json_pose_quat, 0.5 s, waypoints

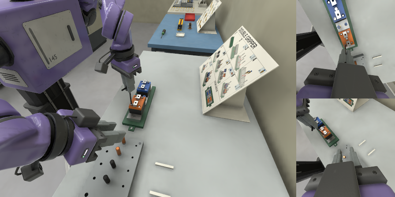R 450 -249 187, 33 63 -71, 88 -47 -1, 26. L 408 -48 163, 3 6 -100, 88 -47 0, 4. Base. Camera 580 -408 471, -20 71 -68, 96 27 0
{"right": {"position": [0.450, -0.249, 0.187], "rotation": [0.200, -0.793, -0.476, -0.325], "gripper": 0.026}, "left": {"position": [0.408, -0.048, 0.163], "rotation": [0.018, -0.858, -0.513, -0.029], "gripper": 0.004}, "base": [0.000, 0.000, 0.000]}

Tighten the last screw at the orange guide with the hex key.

{"right": {"position": [0.449, -0.249, 0.188]}, "left": {"position": [0.407, -0.047, 0.160], "rotation": [0.014, -0.898, -0.438, -0.031], "gripper": 0.000}}
